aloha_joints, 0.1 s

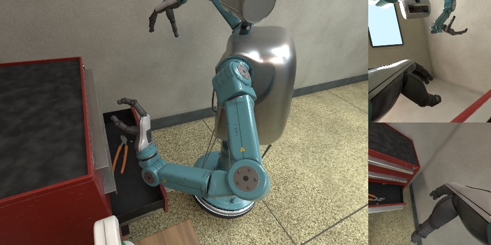R joints 142 11 -83 101 -89 97 -90, 455 20 540, 0 0 -100, 100 0 0, 96, tips 15 -12 123, 21 106 124, 4 106 125. L joints -41 55 27 113 42 73 -22, 403 433 421, 95 -1 32, 28 48 -83, 44, tips 15 -17 125, 21 -76 125, 4 -76 125. Torso joints 176. Camera 73 798 797, 23 -71 -66, -93 -37 7
[-0.711, 0.952, 0.474, 1.966, 0.732, 1.266, -0.384, 0.46, 0.015, -0.017, 0.125, 0.021, -0.076, 0.125, 0.004, -0.076, 0.125, 2.472, 0.195, -1.446, 1.768, -1.546, 1.693, -1.566, 1.00, 0.015, -0.012, 0.123, 0.021, 0.106, 0.124, 0.004, 0.106, 0.125, 0.176]

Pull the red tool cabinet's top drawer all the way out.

[-0.634, 0.918, 0.358, 1.920, 0.785, 1.345, -0.317, 0.45, 0.015, -0.017, 0.125, 0.021, -0.076, 0.125, 0.004, -0.076, 0.125, 2.473, 0.195, -1.445, 1.768, -1.545, 1.694, -1.566, 1.00, 0.015, -0.012, 0.123, 0.021, 0.106, 0.124, 0.004, 0.106, 0.125, 0.176]
